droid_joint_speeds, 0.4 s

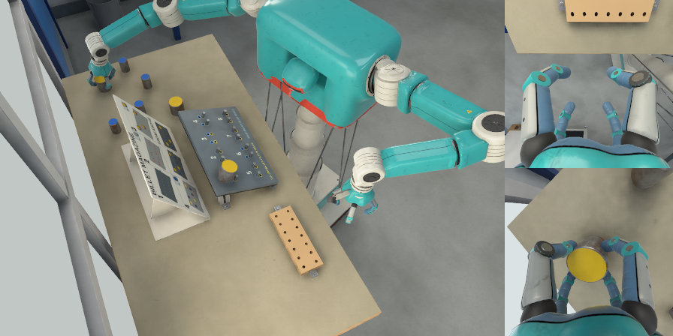R joints 52 64 -63 37 81 -65 -99, 495 -692 42, 7 -25 -97, 9 96 -24, 50, tips 0 -31 122, 31 0 122, 0 32 122, -32 0 122. L joints 93 102 -97 130 -80 75 -21, 324 401 216, 0 1 -100, 43 -90 -1, 70, tips 0 42 123, 42 0 123, 0 -42 123, -42 0 123. Torso joints 512. Base. Camera 926 605 1303, -38 -38 -84, -71 70 0

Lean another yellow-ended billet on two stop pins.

[0.04, 0.21, -0.14, 0.39, 0.06, -0.04, 0.25, 0.72, 0.000, 0.000, 0.000, 0.001, 0.000, 0.003, 0.000, 0.000, 0.000, 0.000, 0.000, 0.000, 0.00, 0.02, 0.00, 0.01, 0.00, -0.01, -0.01, 0.45, 0.000, 0.000, 0.000, 0.000, 0.000, 0.000, 0.000, 0.000, 0.000, 0.000, 0.000, 0.000, 0.001, 0.000, 0.000, 0.000]
